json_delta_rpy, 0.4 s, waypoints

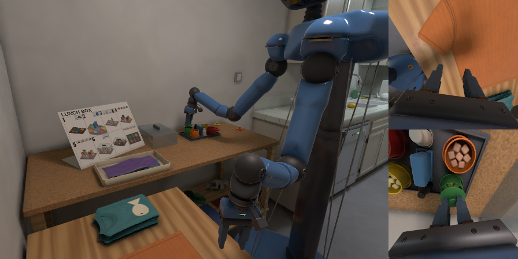R 551 -535 96, 18 -12 -98, 57 83 0, 19. L 404 529 49, 12 1 -99, 99 10 12, 47. Base. Camera 516 1020 516, -1 -96 -29, -100 0 2

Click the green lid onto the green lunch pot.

{"right": {"position": {"x": 0.0, "y": 0.0, "z": -2.0}, "rotation": {"roll": 0.0, "pitch": -0.1, "yaw": 0.0}, "grip": 0.14}, "left": {"position": {"x": 0.0, "y": 0.5, "z": 0.2}, "rotation": {"roll": 0.1, "pitch": 0.0, "yaw": -0.9}}, "base": {"forward": 0.2, "left": 0.3, "turn_left": 0.0}}
